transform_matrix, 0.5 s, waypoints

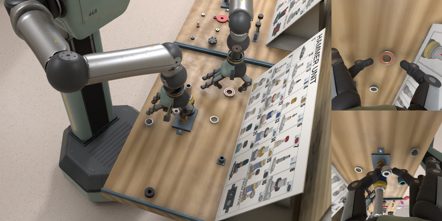R 478 -29 903, -11 18 -98, -87 -49 0, 24, tips 0 -22 145, 23 90 139, 0 20 146, -23 83 142. L 520 239 831, 1 0 -100, 87 50 1, 60, tips 0 40 137, 23 -103 129, 0 -38 138, -23 -101 130. Camera 1014 -663 1945, -42 46 -78, 74 67 0
right matrix: 0.473 -0.874 -0.106 0.478 -0.855 -0.485 0.183 -0.029 -0.211 0.004 -0.977 0.903; gripper: 0.024; thumb: 0.000 -0.022 0.145; index: 0.023 0.090 0.139; middle: 0.000 0.020 0.146; ring: -0.023 0.083 0.142
left matrix: -0.497 0.868 0.008 0.520 0.868 0.497 -0.002 0.239 -0.006 0.006 -1.000 0.831; gripper: 0.060; thumb: 0.000 0.040 0.137; index: 0.023 -0.103 0.129; middle: 0.000 -0.038 0.138; ring: -0.023 -0.101 0.130

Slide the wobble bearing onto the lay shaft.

right matrix: 0.343 -0.936 -0.074 0.484 -0.915 -0.351 0.198 0.009 -0.212 0.000 -0.977 0.913; gripper: 0.010; thumb: 0.000 -0.019 0.144; index: 0.023 0.089 0.139; middle: 0.000 0.016 0.145; ring: -0.023 0.088 0.140
left matrix: -0.497 0.868 0.009 0.520 0.868 0.497 -0.003 0.239 -0.007 0.006 -1.000 0.831; index: 0.023 -0.102 0.130; ring: -0.023 -0.103 0.129
